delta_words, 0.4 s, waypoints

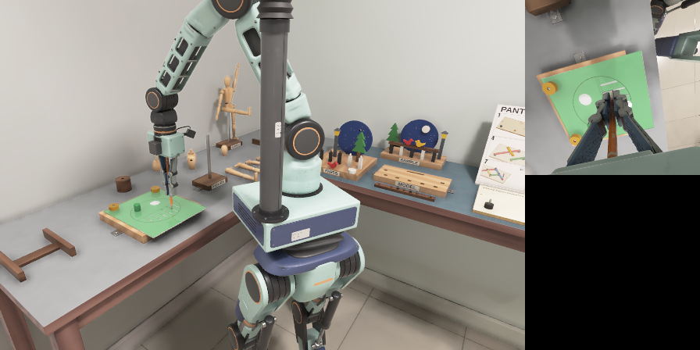R -280 458 941, -1 100 0, 81 1 -58, 7. Base. Camera 1438, 0 40 92, 100 -1 0

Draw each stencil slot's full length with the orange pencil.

R right 16 down 2 near 12 tipaway 0 close 7
